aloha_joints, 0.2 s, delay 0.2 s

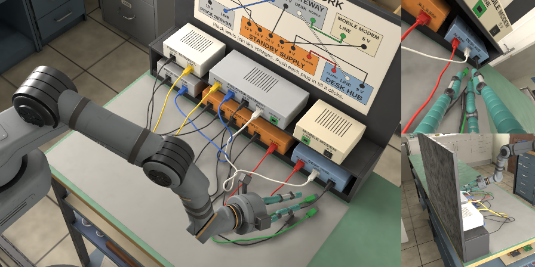R joints 11 62 98 67 106 72 -98, 581 -493 45, 86 -37 -34, 31 -13 94, 28. Torso joints 913. Base. Camera -146 -701 1257, 49 36 -80, 63 -78 4
[0.187, 1.080, 1.718, 1.176, 1.847, 1.260, -1.712, 0.22, 0.913, 0.000, 0.000, 0.000]

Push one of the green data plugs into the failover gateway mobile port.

[0.201, 1.016, 1.735, 1.119, 1.911, 1.213, -1.669, 0.22, 0.913, 0.000, 0.000, 0.000]
